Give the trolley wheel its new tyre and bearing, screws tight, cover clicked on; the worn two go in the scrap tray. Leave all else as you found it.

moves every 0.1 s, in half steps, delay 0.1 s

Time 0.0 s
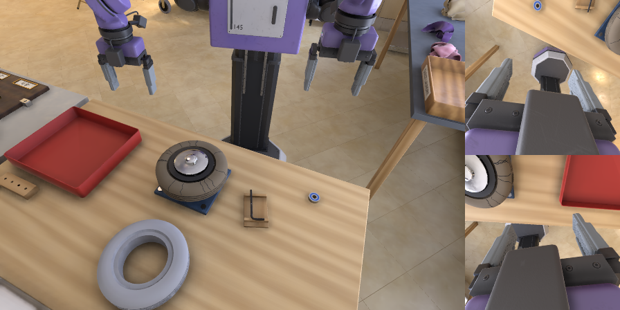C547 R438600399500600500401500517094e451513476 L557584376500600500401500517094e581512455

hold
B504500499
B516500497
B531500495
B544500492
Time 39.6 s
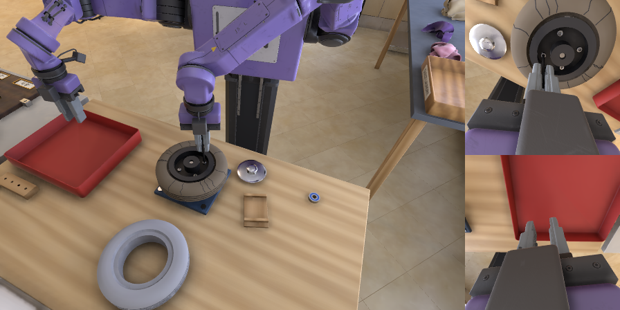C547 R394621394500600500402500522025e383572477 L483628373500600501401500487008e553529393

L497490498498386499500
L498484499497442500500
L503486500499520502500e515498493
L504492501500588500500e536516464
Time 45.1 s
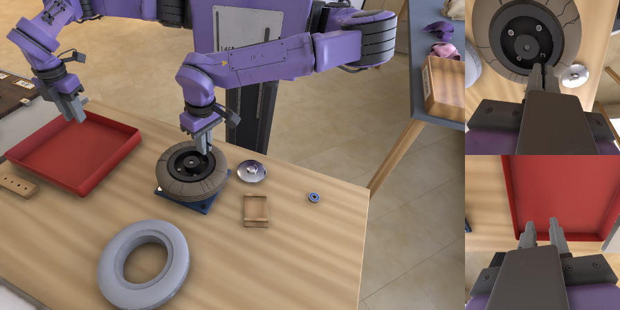C547 R394621394500600500402500522025e383571477 L484628371499600500560500580008e566554376

L503498507500336500500
L501498506500336500500e474436533
L499498504500336500500
L497498505501336498500e466442540
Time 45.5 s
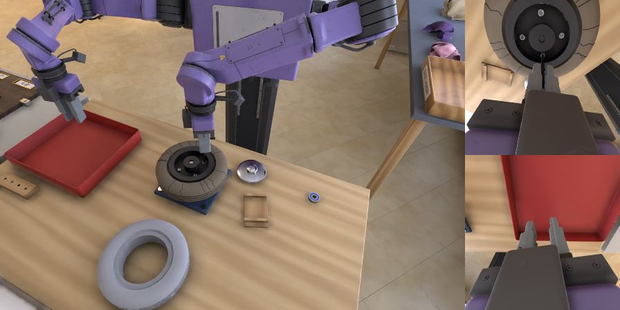C547 R394621394500600500402500522025e383571477 L485628372500600500476500597008e563544380

L495498504500336500500
L496498502500336500500e461446548
L494498501500336500500
L496498499500336500500e456454555
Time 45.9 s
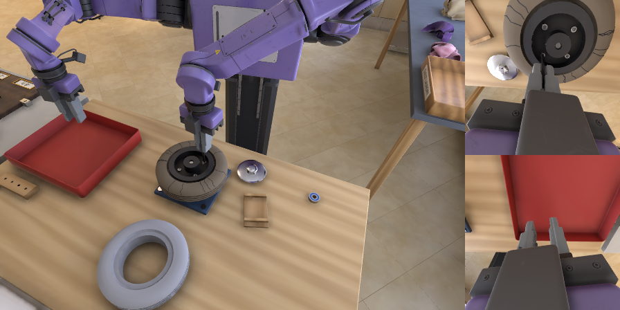C547 R394621394500600500402500522025e383571477 L484628373500600500409500542008e557534387

L494498498500336500500
L495496497498344499500e455464556
L497490498498384499500
L498484499500440500500
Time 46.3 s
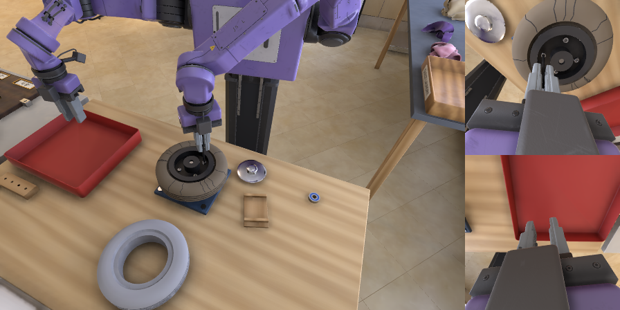C547 R394621394500600500402500522025e383571477 L483628373500600500410500456008e550527396

L502486501500520500500
L504492501500588500500e531516468
L506498502500632500500e543530450
L507500500500652500500
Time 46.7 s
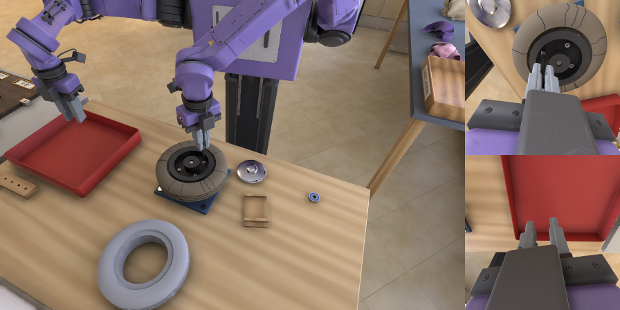C547 R394621394500600500402500522025e383571477 L483626373500600500414500449008e550526397

L508500499500660500500e548546443
L507500497500662500500
L505498496500664500500e543558447
L505500493500664500500
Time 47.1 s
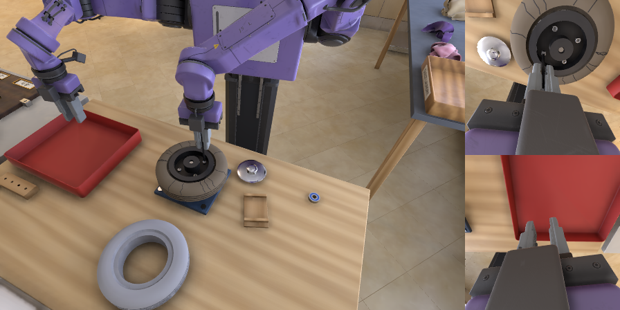C547 R394621394500600500402500522025e383571477 L484626373500600500405500530008e557533388

L505500493500664500500e537562455
L503500492500662500500e532564459
L503500492500662500500e528566464
L500500493500664500500e522566469
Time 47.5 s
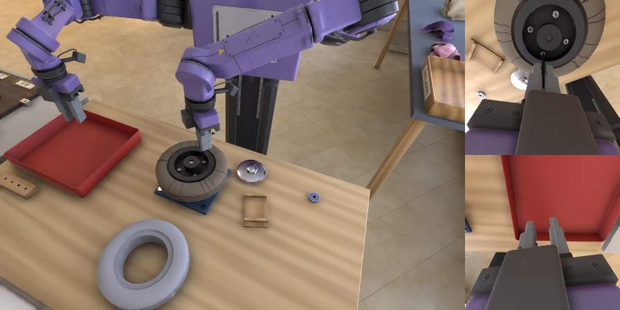C547 R394621394500600500402500522025e383571477 L485626373500600500464500593008e563542381

L497500493500664500500
L497500493500664500500e515566476
L496500495500664500500
L495500497500664500500e510564483
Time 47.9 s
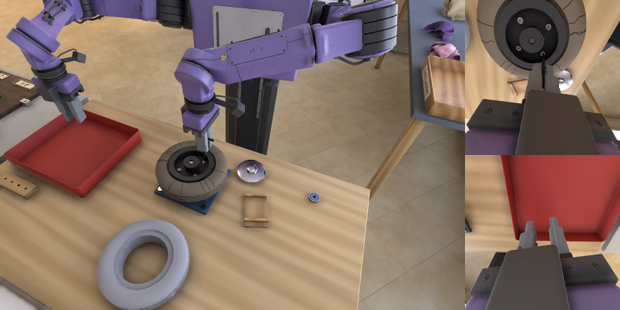C547 R394621394500600500402500522025e383572477 L484626371500600500550500587008e566552377

L495500497499664502500
L494500498500664500500e501562488
L493500500500664500500
L493500503500664500500e497562493
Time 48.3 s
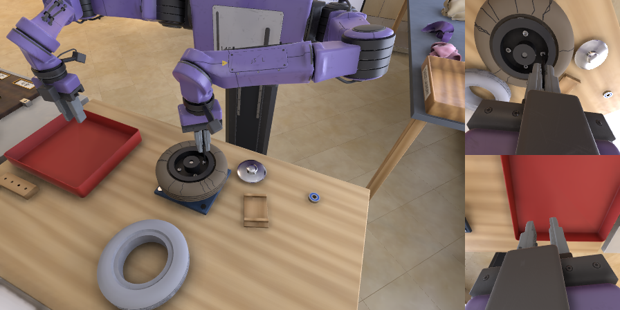C547 R394621394500600500402500522025e383571477 L484626371500600500599500516008e567562374

L494500505502664501500
L494500505502664501500e498560496
L497500505500664500500e493560500
L498500506500656500500
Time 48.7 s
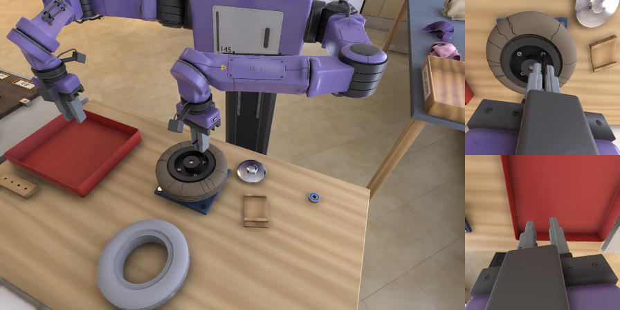C547 R394621394500600500402500522025e383571477 L483626371500600500574500433008e566571373

L499500504499614502500
L500500503500566500500
hold
L500500500500510500500
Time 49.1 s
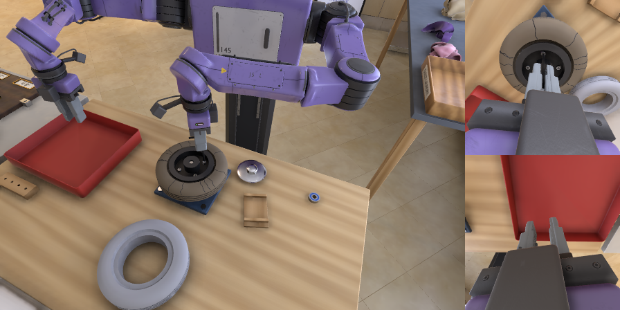C547 R393621394500600500402500522025e383572477 L482626372500600500515500401008e566578373

hold
L500500500
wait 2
L502506501
L502512501
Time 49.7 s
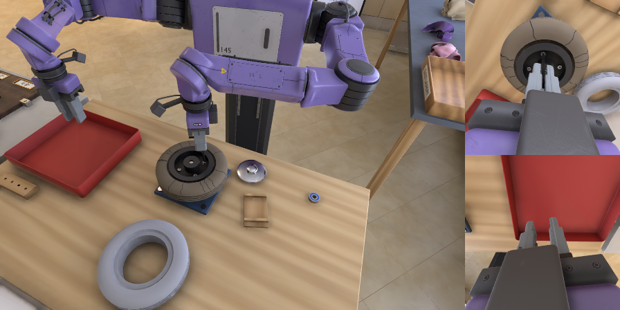C547 R394621394500600500402500522025e383572477 L482626372500600500511500401008e566578373

L502514501
hold
L500504500
hold
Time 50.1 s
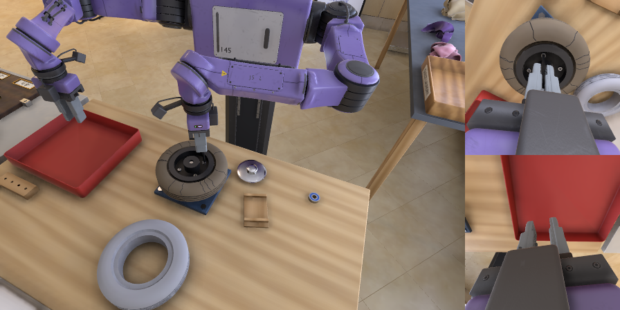C547 R394621394500600500402500522025e383572477 L482627372500600500511500401008e566579373

hold
L501500498500452500500e503490500
L501498496500402500500
L502498494500362500500e505460496
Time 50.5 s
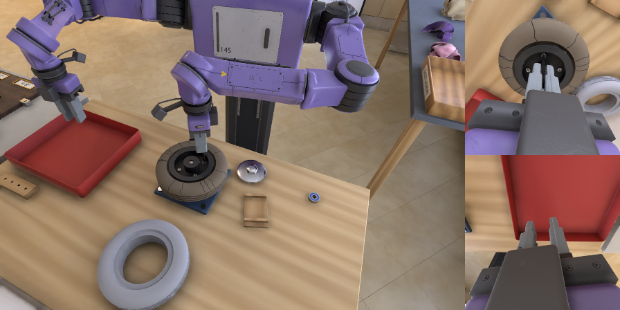C547 R394621394500600500402500522025e383572477 L482628372500600500522500402008e566579373

L502498494500344500500
L503498495500338500500e504446501
L506498495500336500500
L508498496500336500500e505446503
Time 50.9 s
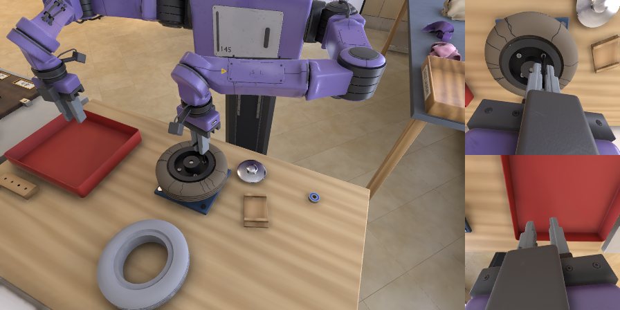C547 R394621394500600500402500522025e383571477 L483628371500600500587500450008e566572373

L508498499500336500500e501446506
L507498500500336500500
L507498500500336500500e495440511
L506498502500336500500
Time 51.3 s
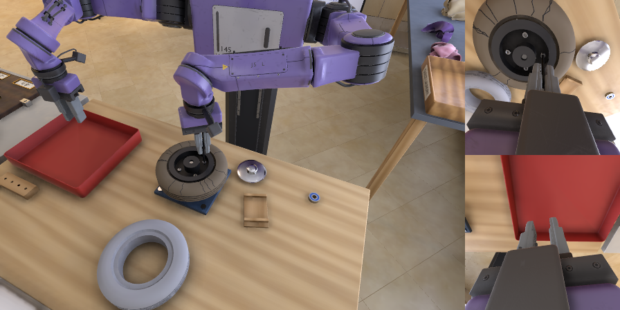C547 R394621394500600500402500522025e383571477 L484628371500600500593500536008e567563374

L505498503500336500500e491440516
L505498506501336498500
L504498505501336498500e484438523
L503500507501336498500
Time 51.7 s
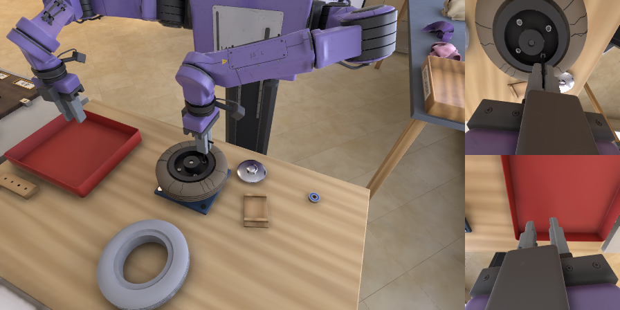C547 R394621394500600500402500522025e383571477 L484627372500600500531500595008e566553376

L501498506500336500500e478436531
L501498506500336500500
L499498504500336500500e470440538
L498498503500334500500
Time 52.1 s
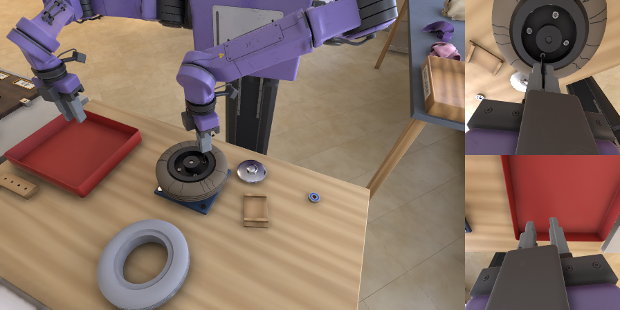C547 R394621394500600500402500522025e383571477 L484628373500600500445500584008e563543381

L495498504501334498500e460446545
L494498501500336500500
L493498500500336500500e457452550
L494498498500336500500
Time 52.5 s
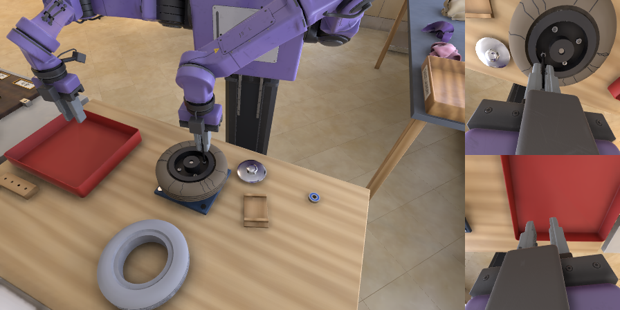C547 R394621394500600500402500522025e383571477 L484627373500600500400500509008e557533388

L494496498500344500500e456462555
L497484498500386500500
L498470499500442500500
L503464500500522500500
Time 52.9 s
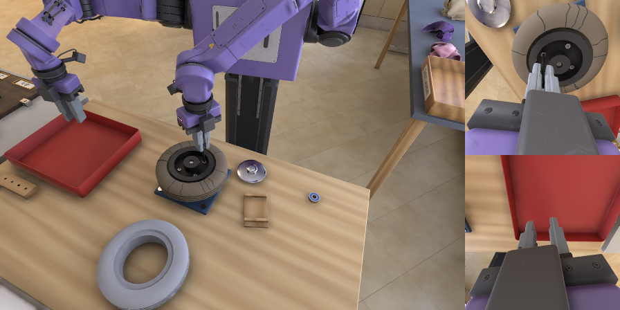C547 R393621394500600500402500522025e383571477 L483626373500600500422500438008e550527396

L506466502500588500500e539508474
L506478502500632500500e545526454
L504488498500652500500e545542444
L497496493500660500500e538552444
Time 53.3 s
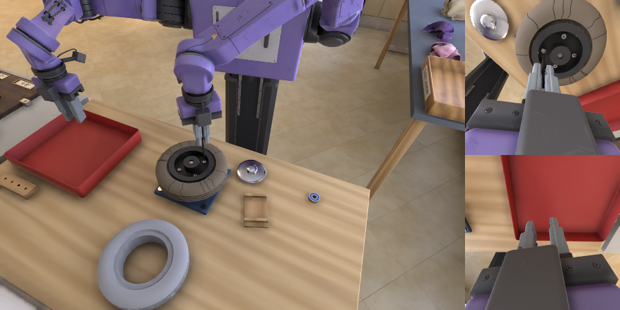C547 R394621394500600500402500522025e383571477 L483621373500600500403500476008e554527394

L493498490500662500500
L487498488499664502500e522566449
L482498487499664502500e514570453
L477500484499664502500e506574457
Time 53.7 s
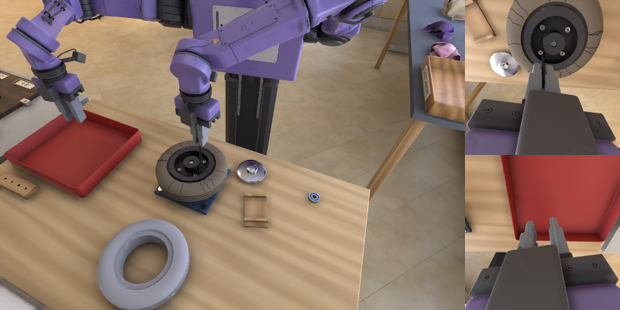C547 R394621394500600500402500522025e383571477 L482621372500600500420500560008e559535386

L474500481500662500500e496574465
L470500481500664500500e488572472
L467500481500664500500e482572477
L464500482499664502500e478570482
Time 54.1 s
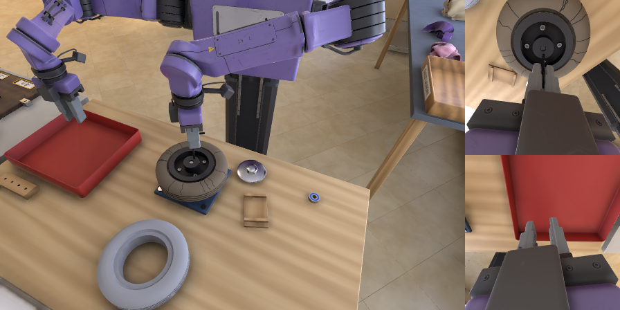C547 R394621394500600500402500522025e383571477 L478621369500600501497499600008e560547380

L464502482499664502500e475570487
L464500484499664502500e471566492
L465500487499664502500e469566495
L467500488499664502500e467564498
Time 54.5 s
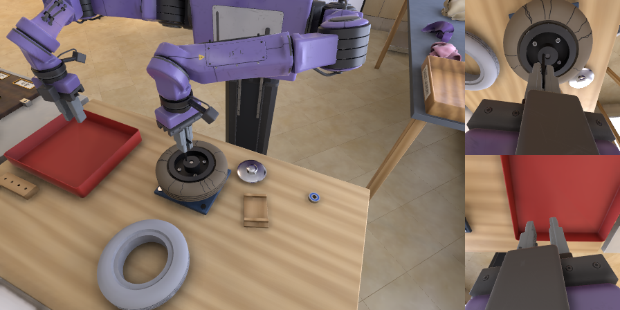C547 R394621394500600500402500522025e383571477 L472621366500600501576500565008e556558377

L470500491499664502500e467560501
L473500493499664502500e475554504
L478502496499664502500e479552505
L484512501500664500500e482552504
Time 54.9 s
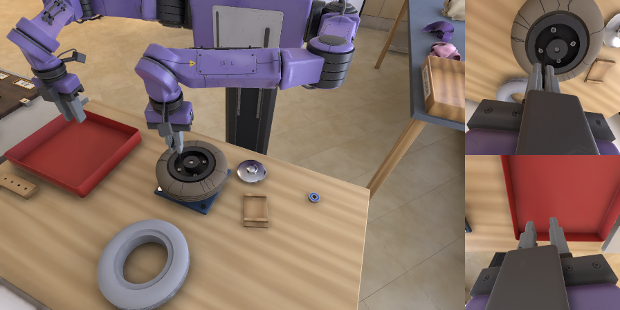C547 R394621394500600500402500522025e383571477 L467621365500600500598500482008e551568377

L490522503500664500500e487558505
L494530505500664500500e491560506
L497530505500656500500e493560507
L499522504499614502500e495544504
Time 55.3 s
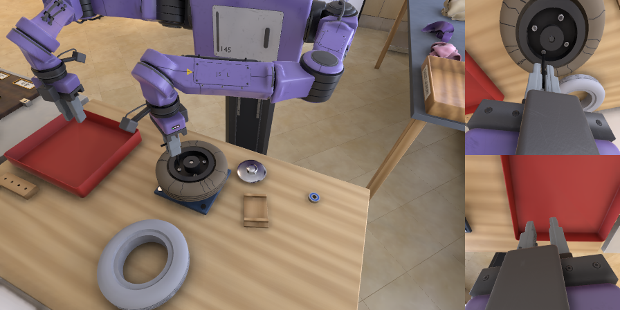C547 R394621394500600500402500522025e383571477 L465624365500600500548500412008e548576378

L500512503499566502500e500530503
Le500510500
hold
hold
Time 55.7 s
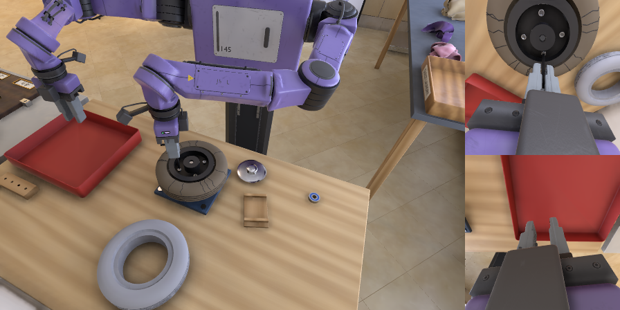C547 R394621394500600500402500522025e383571477 L465626366500600500511500401008e548582379

L500500500
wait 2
L500508500
L500514500
L500514500
hold
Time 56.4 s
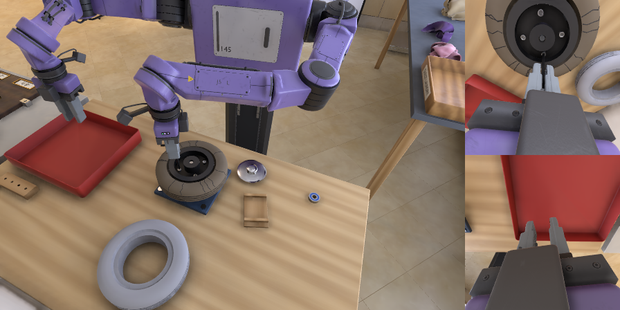C547 R394621394500600500402500522025e383571477 L465627366500600500510500401008e548582379

hold
hold
hold
L501500498500450500500e504490498
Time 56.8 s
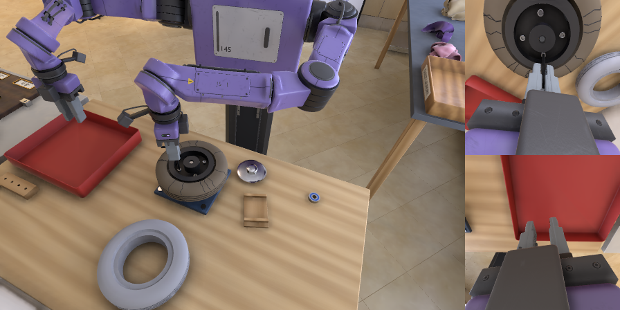C547 R394621394500600500402500522025e383571477 L465628366500600500510500401008e548583379

L502500497500400500500
L505498493501362498500e503468495
L505498493501346498500e501462496
L505498493500340500500e508460496
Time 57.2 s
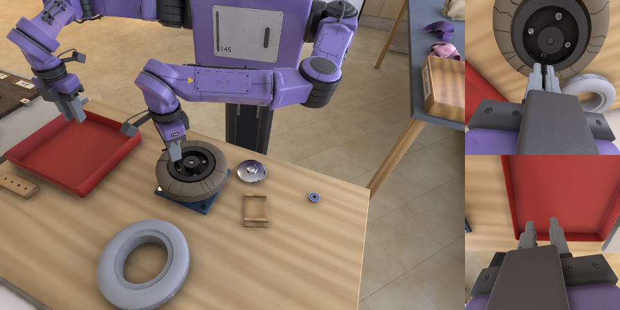C547 R394621394500600500402500522025e383571477 L466628365500600500557500418008e548580378

Re500500500 L506498495500336500500e508456496
L508498496500336500500e505456496
L508498499500336500500e504454498
L507498500500336500500
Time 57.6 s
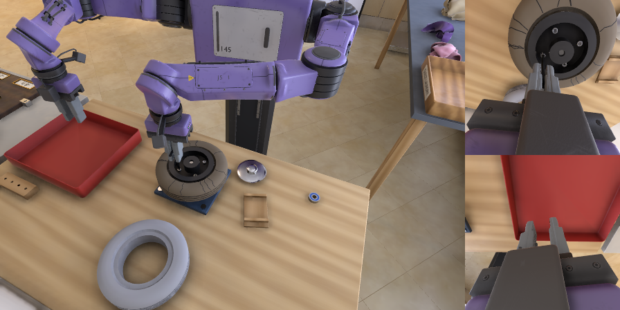C547 R394621394500600500402500522025e383571477 L466628365500600500600500492008e549574377

L509498501500336500500e502450501
L508498503500336500500e502450504
L507498505501336498500e500452507
L505498506501336498500e496452509
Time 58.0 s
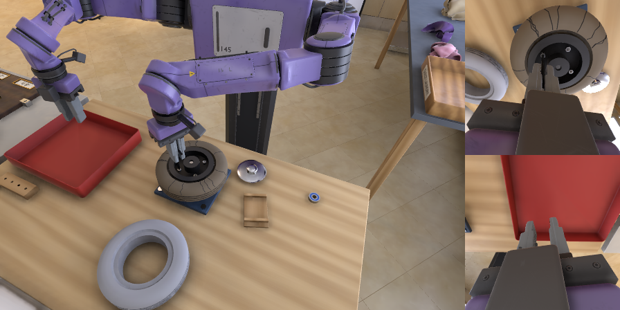C547 R394621394500600500402500522025e383571477 L467628365499600500569500572008e550566378

L503498507501334498500e495448514
L503498507500334500500
L501498506500334500500e484448518
L498498506500336500500
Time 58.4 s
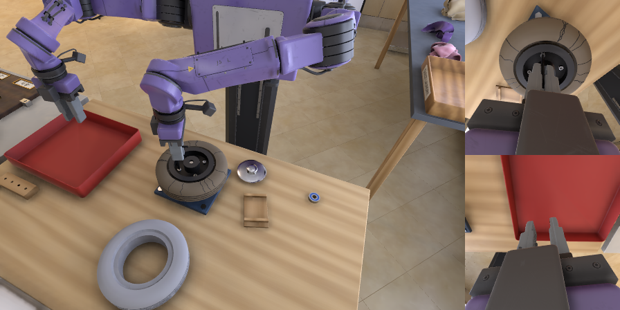C547 R394621394500600500402500522025e383571477 L468628366500600500486500599008e549558379

L498498506500336500500e480452525
L497498505500336500500
L495498504500336500500e475454531
L494498501500336500500
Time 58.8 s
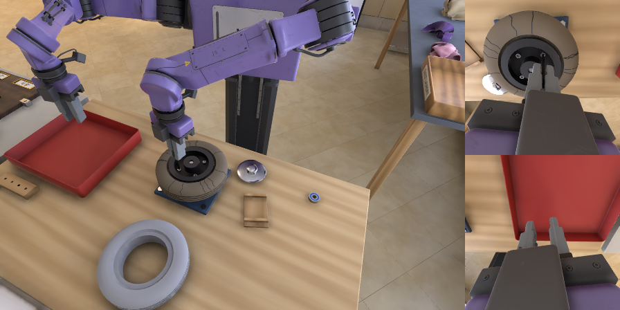C547 R394621394500600500402500522025e383571477 L467628367500600500414500552008e547550383

L494498501500336500500e470460535
L494498498500336500500
L495498497500344500500
L497492498500384500500e479474529
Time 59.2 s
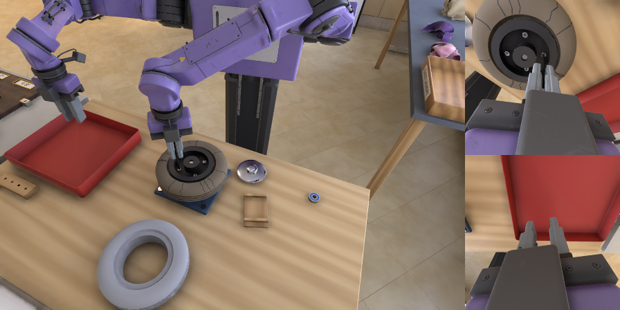C547 R394621394500600500402500522025e383571477 L466628367500600500406500466008e542543389

L498486499500442500500
L501484498500520500500
L504490501500588500500e522516476
L507496500500632500500e530528465
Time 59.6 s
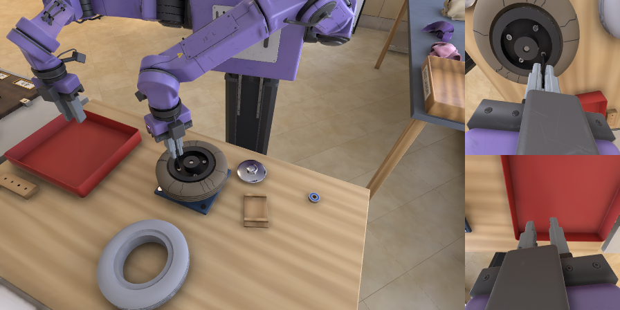C547 R393621394500600500402500522025e383571477 L466626367500600500418500442008e539540392

L506500502500652500500
L507500500500660500500e532540462
L507500497500662500500
L507498497500662500500e530548465
